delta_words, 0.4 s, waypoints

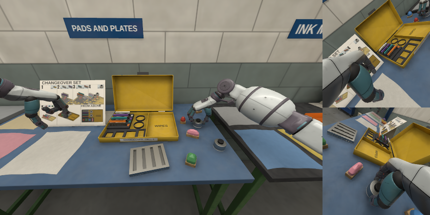R 236 409 564, 0 100 1, -98 0 21, 48, tips 21 23 153, 30 91 154, 5 91 154. L -469 276 395, 0 100 1, -35 1 -94, 39, tips 21 -17 153, 21 -99 155, 8 -54 93. Base. Camera 1302, 0 48 88, 100 0 0

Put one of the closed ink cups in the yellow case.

R left 6 up 49 away 1 close 15t501521496i499486497m500493498 L right 0 open 1t500500500i500500500m500499500
